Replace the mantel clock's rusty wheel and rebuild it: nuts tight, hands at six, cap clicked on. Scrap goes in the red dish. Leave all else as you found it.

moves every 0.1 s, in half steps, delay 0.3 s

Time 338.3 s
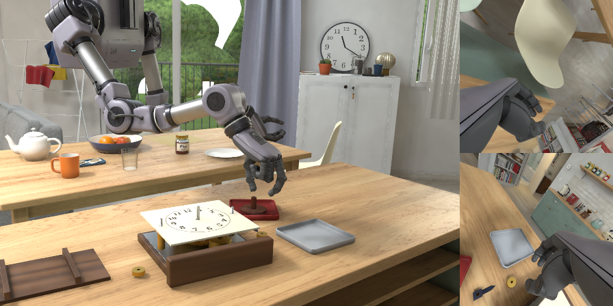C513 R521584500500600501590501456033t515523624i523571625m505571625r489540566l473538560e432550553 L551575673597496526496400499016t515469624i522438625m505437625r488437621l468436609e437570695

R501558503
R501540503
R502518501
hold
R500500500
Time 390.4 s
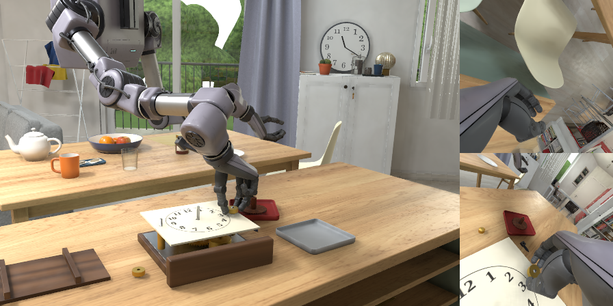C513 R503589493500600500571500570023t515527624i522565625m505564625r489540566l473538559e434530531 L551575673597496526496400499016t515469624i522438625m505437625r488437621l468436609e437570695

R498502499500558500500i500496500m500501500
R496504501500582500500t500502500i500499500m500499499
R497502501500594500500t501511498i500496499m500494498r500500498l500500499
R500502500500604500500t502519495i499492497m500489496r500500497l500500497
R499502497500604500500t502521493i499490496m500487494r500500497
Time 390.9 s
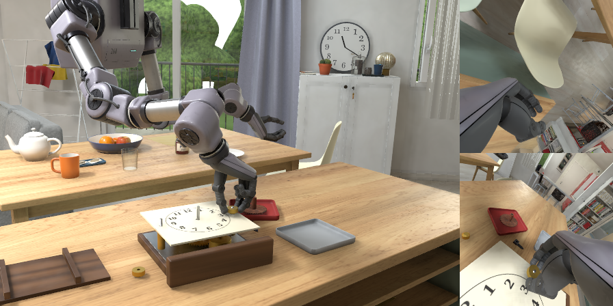C513 R503589493499600500591501541022t515525624i522562626m505563626r489540566l473538559e422542533 L551575673597496526496400499016t515469624i522438625m505437625r488437621l468436609e437570695

R498502499498606499500i499490496m500487494r500500497l500500498
R498500499498606499500t502520493i499489496m500486494r500500497l500500498
R498500499498606499500t502520494r500500497l500500498
R498500499499606502500m500485494r500500497l500500498
R498500499499604502500r500501497l500501498
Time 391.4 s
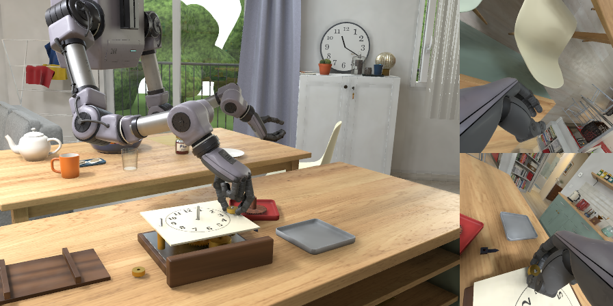C513 R504589493500600501588500453017t515530623i522561625m505563626r489540562l473538556e415556546 L551575673597496526496400499016t515469624i522438625m505437625r488437621l468436609e437570695

R498502499499606502500
R497502501499606502500r500501498l500501498
R497500501499606502500
R499500502499604502500
R499502502501606503500t500520493r500501499l500501499
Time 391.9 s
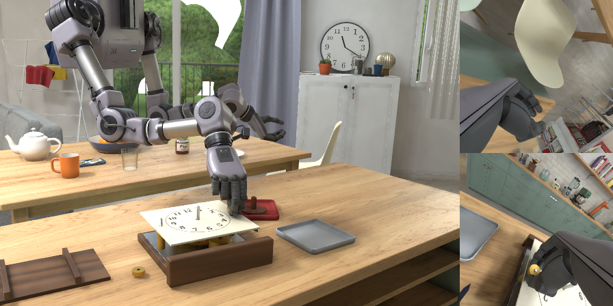C513 R504589492501600501515501401016t516530624i522561625m505562626r488541558l473539553e430554559 L551575673597496526496400499016t515469624i522438625m505437625r488437621l468436609e437570695

R499500504501578504500
R499500504499542504500
hold
R496500505
R499500504502500501500
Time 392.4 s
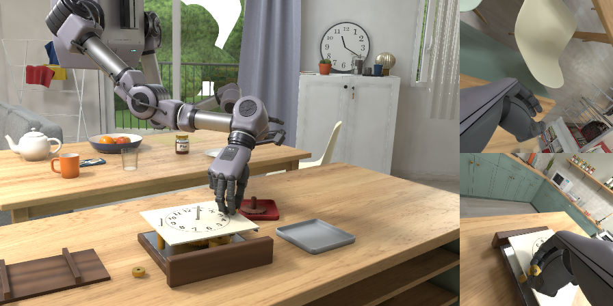C513 R504589492500600500446500416017t514530624i522561625m505562626r488542556l472540551e448538558 L551575672597496526496400499016t515469624i522438625m505437625r488437621l468436609e437570695

hold
R499500502500500500500
hold
Rt503520493r500501499
hold
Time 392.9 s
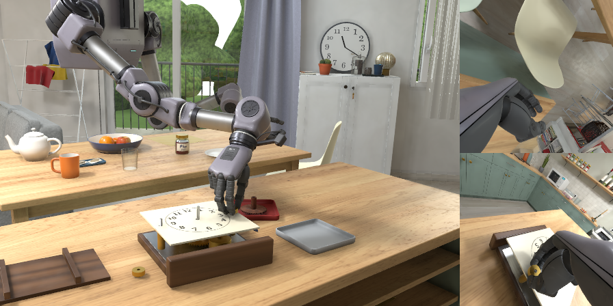C513 R504589492501600499446500416017t514530624i522561625m505562626r488542556l472540551e448537558 L551575672597496526496400499016t515469624i522438625m505437625r488437621l468436609e437570695

hold
R500500500500500500500
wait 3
R499500504502498501500t502514496i500494498m500490496
R499500504502490501500t501503499i500499499m500498499
R499500504502458501500t500499500i500501500m500501500
R499500504502424501500
R499500504500406500500t499499500
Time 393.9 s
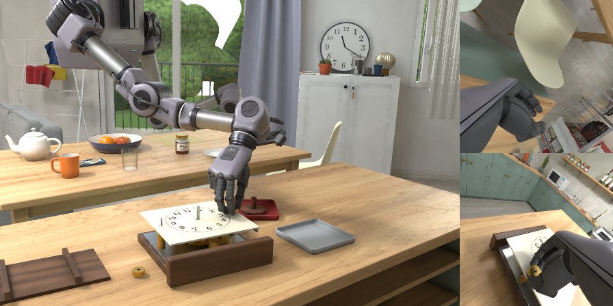C513 R504589492501600500447500415017t515529624i522561625m505562626r488543555l472540551e448538558 L551575672597496526496400499016t515469624i522438625m505437625r488437621l468436609e437570695

R499500502498404499500t499499500i500500499m500501500
R499500502498402499500t499496500i500502500m500504500
R499500502500402500500t500496500
R499500502500400500500t500498500i500501500
R500500500500400500500t500501500
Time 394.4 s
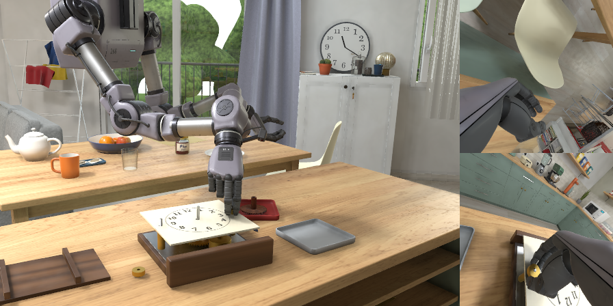C513 R504589492500600500513500401022t514527624i522564625m505564626r488543555l472540551e429554559 L551575673597496526496400499016t515469624i522438625m505437625r488437621l468436609e437570695

R498500499501402498500i500501500m500502499r500499503l500499503
R498500499503404499500t501501500i500502500m500501499r500499505l500499504
R499500497502404501500r500499505l500498505
R501498498503410499500r500499505l500499504
R501498498503438499500r500499505l500499504
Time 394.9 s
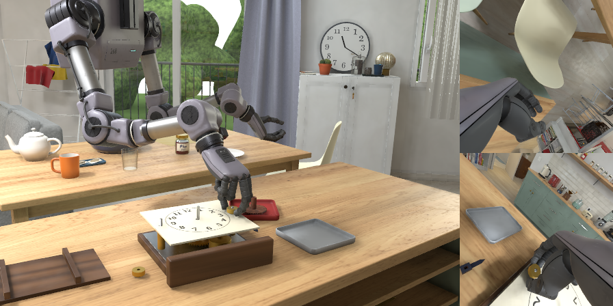C513 R503589493500600499585500447027t514525624i522566625m505568626r488542557l472539553e415556546 L551575673597496526496400499016t515469624i522438625m505437625r488437621l468436609e437570695

Rr500499504
Rr500499503
hold
hold
R499500497500500500500
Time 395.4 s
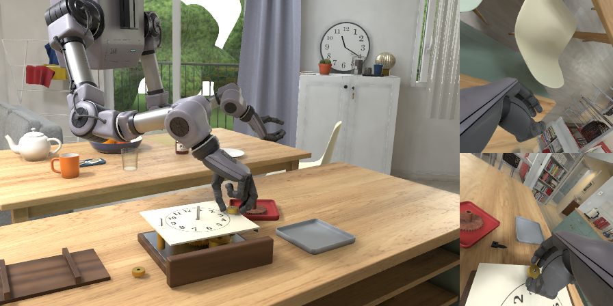C513 R503589493500600500600500497027t515525624i522568625m505568625r489541565l473538559e414550538 L551575673597496526496400499016t515469624i522438625m505437625r488437621l468436609e437570695

Rt500502500i500497500m500496500
R500500500500502500500t500503500i500496500m500495500
R500500500500504500500i500496500m500495500
R499500502500506500500t500503501i500496500m500495500
R500500500500520500500t500498500i500496500m500495500
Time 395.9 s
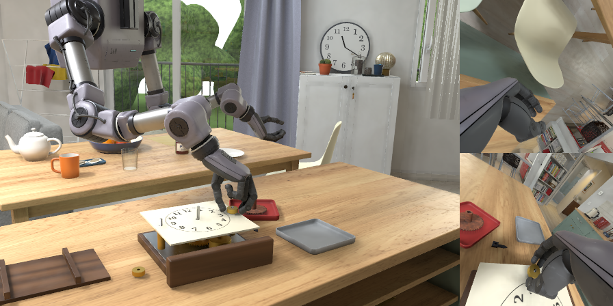C513 R503589493500600500600500497025t515526624i522566625m505566625r489540566l473538559e414550538 L551575673597496526496400499016t515469624i522438625m505437625r488437621l468436609e437570695

R500500500500544500500t500504499i500498499m500498499
R499500502500566500500t501513496i500495498m500494497r500500498l500500498
R499502502500574500500t502522493i499492497m500491495r500500497
R500500500500574500500i499491497m500488495l500500497
R501500498499572502500t503519494i499490497m500487494r500500497
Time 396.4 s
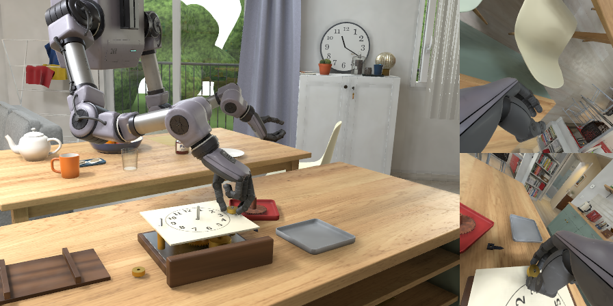C513 R504589493500600500597500475020t515528624i522563625m505563626r489540566l473538559e414554543 L551575673597496526496400499016t515469624i522438625m505437625r488437621l468436609e437570695

R501500498499574502500t502515496i499491498m500489496r500500497l500500498
R500500500499574502500t502513496i499493498m500490496l500500498
R498500499499574502500t502513496r500500497l500500498
R498500499499574502500t502515496l500501498
R498500499499572502500t502517494i499491497m500489495r500501497l500501498
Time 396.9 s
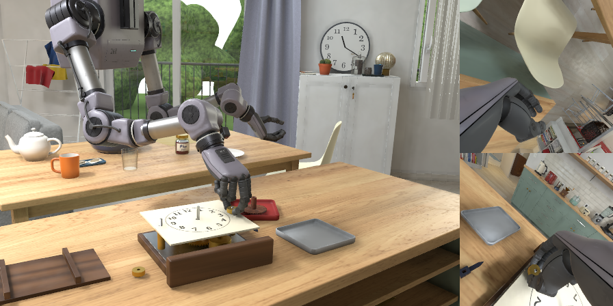C513 R504589493500600501562500421017t515530624i522562625m505563625r489540561l473538555e421557554 L551575673597496526496400499016t515469624i522438625m505437625r488437621l468436609e437570695

R498500499499572502500t502520494i499490497m500487495l500501498
R498500499500574500500l500501498
R497500501500576500500r500501499
R496502501499574502500m500487494l500501499
R496502501499574502500
